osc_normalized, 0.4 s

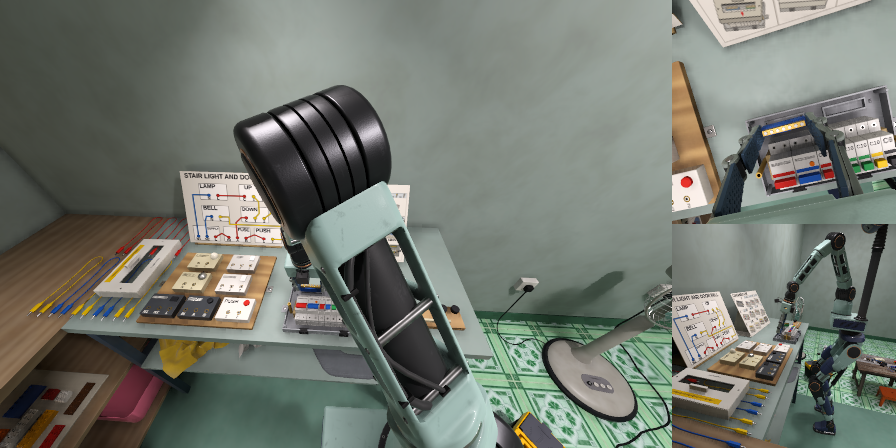R 427 243 68, 20 0 -98, -1 -100 0, 69. Base. Camera 5 139 695, 76 4 -65, 5 -100 0

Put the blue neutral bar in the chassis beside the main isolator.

[-0.005, -0.001, -0.027, 0.001, -0.007, -0.001, 0.16, 0.000, 0.000, 0.000]
